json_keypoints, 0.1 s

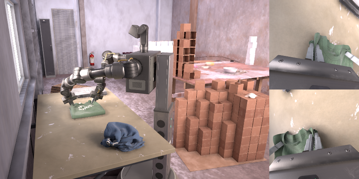R 562 -100 825, 53 -19 -83, -71 -63 -31, 7. L 702 26 825, 13 -55 -83, -71 -64 31, 7. Base. Camera -394 1518 1467, 31 -91 -27, -95 -32 0
{"right": {"points": [498.4, -76.9, 924.2, 571.4, -92.0, 829.3, 552.5, -108.6, 821.1]}, "left": {"points": [686.2, 91.5, 924.6, 692.6, 17.4, 829.5, 711.8, 34.6, 821.2]}, "base": [0.0, 0.0, 0.000]}

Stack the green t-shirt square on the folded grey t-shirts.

{"right": {"points": [500.2, -76.4, 935.8, 572.1, -92.1, 840.3, 554.9, -107.4, 832.9]}, "left": {"points": [686.9, 91.8, 935.2, 693.1, 17.8, 840.1, 710.5, 33.2, 832.4]}}
